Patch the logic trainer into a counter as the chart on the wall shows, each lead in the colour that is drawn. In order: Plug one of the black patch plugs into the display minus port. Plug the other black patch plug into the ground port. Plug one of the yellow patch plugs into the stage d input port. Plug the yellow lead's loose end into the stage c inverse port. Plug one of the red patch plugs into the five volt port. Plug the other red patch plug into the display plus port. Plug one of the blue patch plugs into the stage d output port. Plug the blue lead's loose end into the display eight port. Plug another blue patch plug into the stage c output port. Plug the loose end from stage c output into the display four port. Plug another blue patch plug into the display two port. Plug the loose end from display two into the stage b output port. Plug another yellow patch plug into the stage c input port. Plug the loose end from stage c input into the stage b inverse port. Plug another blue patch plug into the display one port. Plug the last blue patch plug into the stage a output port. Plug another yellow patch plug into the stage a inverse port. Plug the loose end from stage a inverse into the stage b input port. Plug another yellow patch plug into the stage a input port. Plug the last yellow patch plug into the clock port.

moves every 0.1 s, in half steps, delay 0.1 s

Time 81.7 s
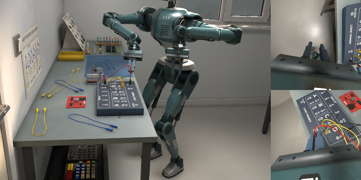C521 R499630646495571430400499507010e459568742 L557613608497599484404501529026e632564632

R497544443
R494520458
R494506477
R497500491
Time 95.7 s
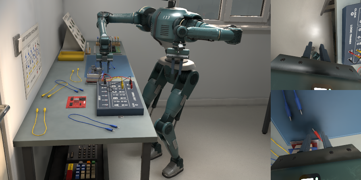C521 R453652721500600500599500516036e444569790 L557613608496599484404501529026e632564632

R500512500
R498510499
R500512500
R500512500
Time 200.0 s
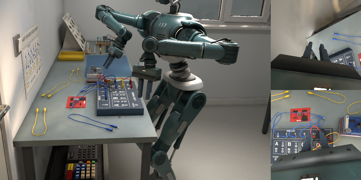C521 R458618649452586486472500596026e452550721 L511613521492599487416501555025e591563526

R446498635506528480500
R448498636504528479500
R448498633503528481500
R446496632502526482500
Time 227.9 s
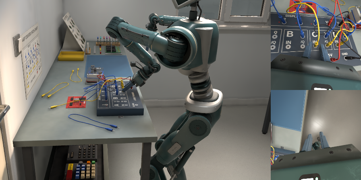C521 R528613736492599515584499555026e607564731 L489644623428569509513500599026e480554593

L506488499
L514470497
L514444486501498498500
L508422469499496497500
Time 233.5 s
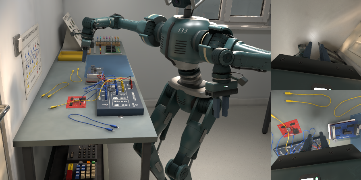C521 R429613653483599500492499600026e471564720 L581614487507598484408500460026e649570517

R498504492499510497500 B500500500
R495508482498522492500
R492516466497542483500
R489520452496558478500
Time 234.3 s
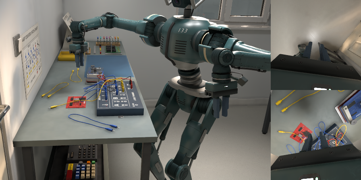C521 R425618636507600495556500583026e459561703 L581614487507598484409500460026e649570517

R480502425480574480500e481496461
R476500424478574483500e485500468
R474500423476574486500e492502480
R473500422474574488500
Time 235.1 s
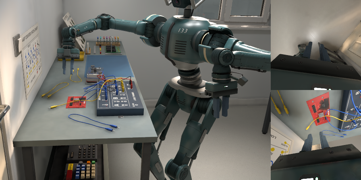C521 R414620604496589454600500491026e455562693 L581614487507598484409500460026e649570517

R465526429476572508500
R467534435476568511500
R468552440480564513500e485528454
R468576443481560514500
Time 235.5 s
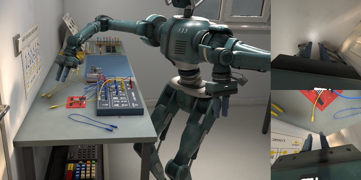C521 R407627590466579449584500445026e452565686 L581614487507598484409500460026e649570517

R473590451484550513500
R478590464488536511500
R487576480493522510500
R494556491498512506500
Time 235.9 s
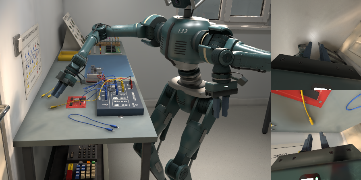C521 R403645582448572454566499425026e450576674 L581614487507598484409500460026e649571517

R497532498
R497512501499502502500
hold
hold
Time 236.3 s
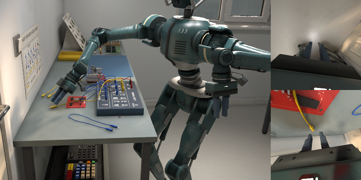C521 R402649582446571455564500423026e451580673 L581614487507598484409500460026e649571517

hold
R500500500
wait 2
R499502502
R496504502
R492506504500498500500
R491506506
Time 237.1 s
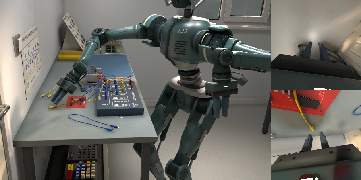C521 R402649582446571454564500423026e451580673 L581614487507598484409500460026e649571517

R491508506
R494508506
R496510502
R499512502503500499500
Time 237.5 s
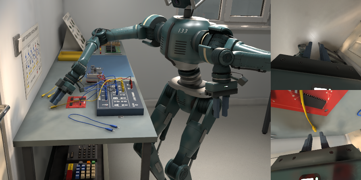C521 R400651583446571454565500424026e451580673 L581614487507598484409500460026e649571517

R500512500
R501512498
R500512500
R500512500
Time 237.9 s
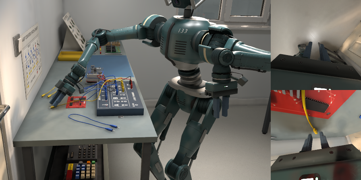C521 R400653583446571455565500424026e451582672 L581614487507598484409500460026e649571517

R499512502
R500512500
R500512500
R500500500
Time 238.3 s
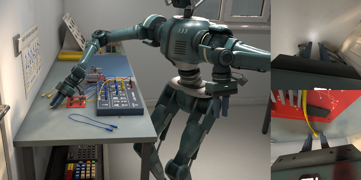C521 R400655583446571455565501424026e451583672 L581614487507598484409500460026e649571517

hold
hold
hold
hold
hold
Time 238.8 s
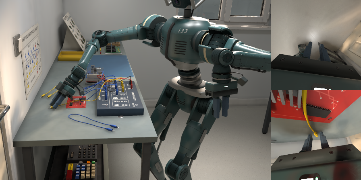C521 R400655583446571455565501424026e451583672 L581614487507598484409500460026e649571517

R501500498500500500474
hold
hold
hold
hold
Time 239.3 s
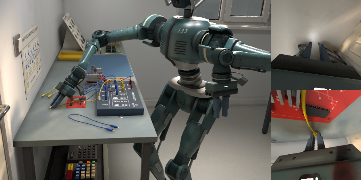C521 R400655583446571455565501424010e451583672 L581614487507598484409500460026e649571517

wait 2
R500486500
R500466500498498499500
R506432502499494497500
R519404503504490493500
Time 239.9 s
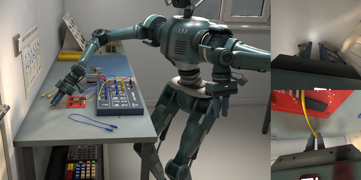C521 R401648583448571454566500425010e451579674 L581614487507598484409500460026e649571517

R543390507513476487500e497424534
R569392512522462481500
R592402518530450477500
R608418521535442476500
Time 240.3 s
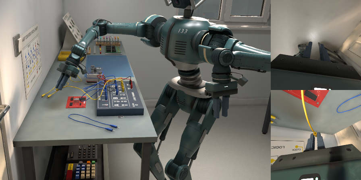C521 R413626585467583455581501442010e451565681 L581614487507598484409500460026e648571517

R618440525542440477500
R622458530544438481500
R623472531547438488500e499466473
R623482536549438492500e498466463
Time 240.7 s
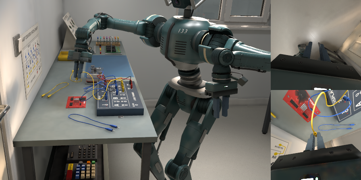C521 R440616592496597477599501487010e451557680 L581614487507598484409500460026e648571517

R620490536550438497500e499466451
R617496537549438502500e500468442
R615498536548438508500e503466430
R611500535547440512500
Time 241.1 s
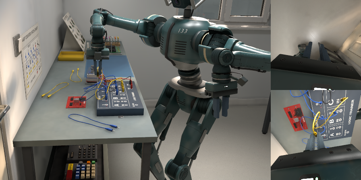C521 R462615598497600506597501525010e451550668 L581614487507598484409500460026e648571517

R607500535546440518500
R605500534543440522500
R598502529540440527500
R593506526537440532500e554462365
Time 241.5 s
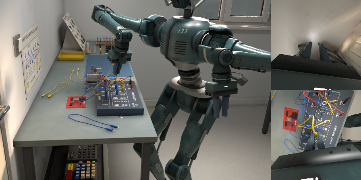C521 R484615605474592530577501564010e455544647 L581614487507598484409500460026e648571517

R582516521532440535500e579454356
R569528515526442537500e606454354
R547562509521454530500e603494367
R520596506513468523500
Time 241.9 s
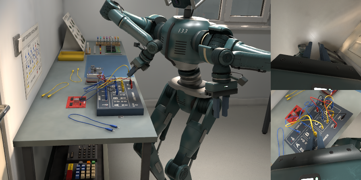C521 R498621608440575529545501589010e475537617 L581614487507598484409500460026e648571517

R486594510505482511500
R456566519501492503500e478544500
R450534522e460522528
R463514516
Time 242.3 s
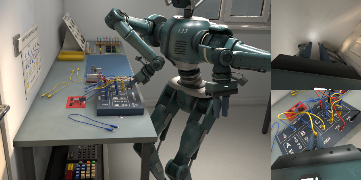C521 R492636612434571526537500593010e474547613 L581614487507598484408500460026e649571517

R481502507
hold
hold
R500500500
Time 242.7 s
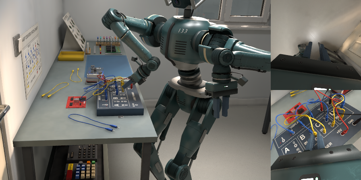C521 R490637612434571526537500593010e473547615 L581614487507598484409500460026e649571517

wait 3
R502510494
R503518488
R504520491
R502516497
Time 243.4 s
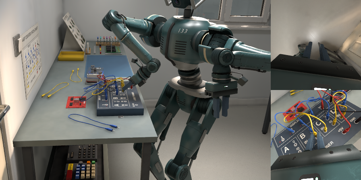C521 R490639611434571526537500593010e474549613 L581614487507598484409500460026e649571517

R500512500
R500508500
R500508500
R500510500
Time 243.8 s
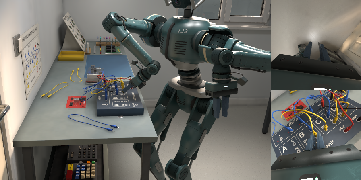C521 R490641611434571526537500593010e474551612 L581614487507598484409500460026e648571517

hold
hold
hold
R498504499
R499508497
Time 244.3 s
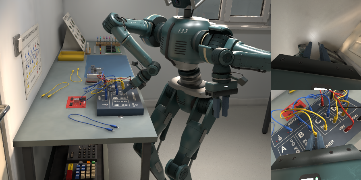C521 R490642611434570526537500593010e474551612 L581614487507598484409500460026e649571517

R499510497
R501512498
R501514498
R501518498
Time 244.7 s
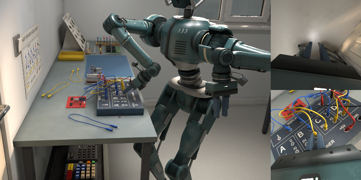C521 R490643611433570527537500593010e474553611 L581614487507598484409500460026e649571517

R501520498
R501520498
R502522497
R498500499500500500500
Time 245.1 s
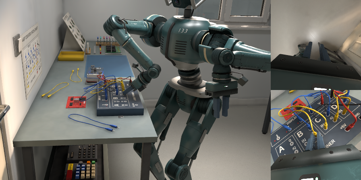C521 R490645611432568527538501593010e475554610 L582614487507598484409500460026e649571517

R500500500499500494500
hold
R501500498
hold
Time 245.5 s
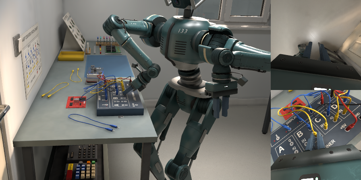C521 R490645611434570527538500593010e474554611 L581614487507598484409500460026e649571517

hold
R501500498498500499516
hold
hold
hold
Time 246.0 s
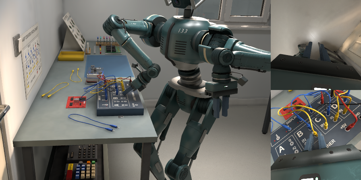C521 R490645611434570527538500593025e474554611 L581614487507598484409500460026e649571517

hold
R509492497
R522478493
R540452483498500496500
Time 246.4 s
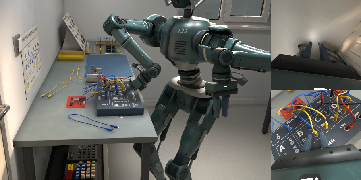C521 R492643610434570526538500593026e475553610 L581614487507598484409500460026e648571517

R558428471497500493500
R542416451492500476500
R512414431482502455500
R482432411474504437500
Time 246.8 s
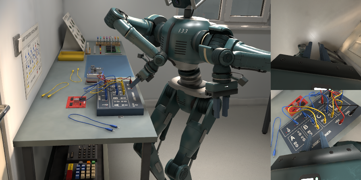C521 R500626600447582521538500592026e471542618 L582614487507599484409500460026e649571517

R471456399472504431500
R465478386469504427500
R465490383468504429500
R463500382467504427500
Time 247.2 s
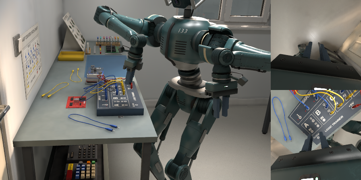C521 R493620578495600503541500591026e457549638 L581614487507599484409500460026e649571517

R464506380465504429500
R463520379465506429500
R463538382466506432500
R468566397469504441500
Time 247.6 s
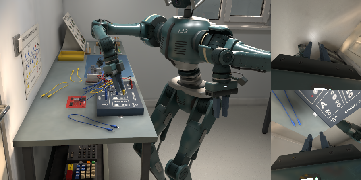C521 R485623554542588479545500590026e454569640 L581614487507598484409500460026e649571517

R474590416476502453500
R485600440483502467500
R494596462489502481500
R499576480492502490500
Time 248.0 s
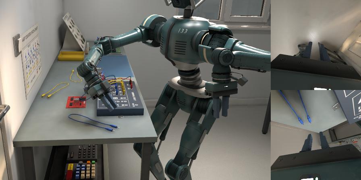C521 R480642541562571468546500589026e461589631 L581614487507598484409500460026e649571517

R501552491
R502526497
hold
hold
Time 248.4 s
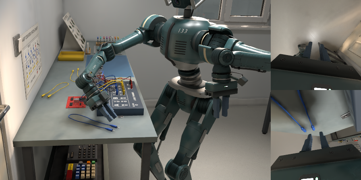C521 R480649540563570466546501589026e464593629 L581614487507598484409500460026e649571517

R502502501
hold
hold
R500500500
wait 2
R495504497502502501500
R487510491502504501500
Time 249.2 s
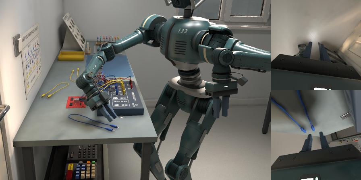C521 R480649540563570467547500588026e464593629 L581614487507598484409500460026e649571517

R488510492502504501500
R495504497
hold
hold
hold
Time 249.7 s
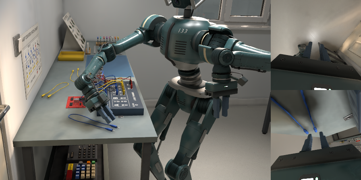C521 R478650539562571466548500588026e465593627 L581614487507598484409500460026e649571517

R501502498
R504504498500502500500
R507506497
R508508496500502500500
R508508496500504500500
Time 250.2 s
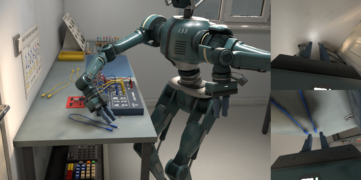C521 R480651538562571465549500587026e465594627 L581614487507598484409500460026e649571517

R506510494
R504510498
R501510498
R500512500
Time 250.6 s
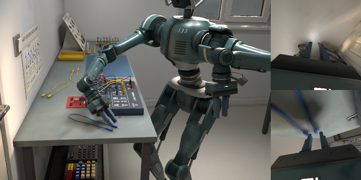C521 R480654538561571464550500586026e466595627 L581614487507598484409500460026e649571517

R500512500
R500512500
R500512500
R501512498
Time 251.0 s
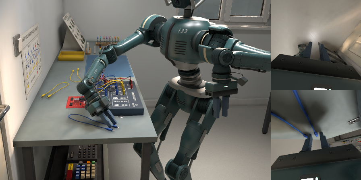C521 R480656538561571464550500586026e467596626 L581614487507598484409500460026e649571517

R500500500
hold
hold
hold
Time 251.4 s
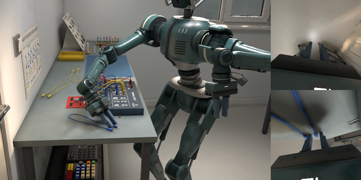C521 R480656538561571465550500586026e467596626 L581614487507598484409500460026e649571517

hold
hold
R500500500500500500474
R501500498
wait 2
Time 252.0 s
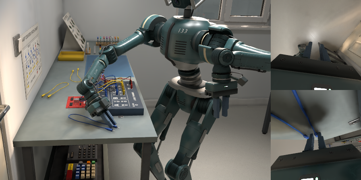C521 R481656537561571465550500586011e467596626 L581614487507598484409500460026e649571517

hold
R500488500
R500468500
R499434504501498503500
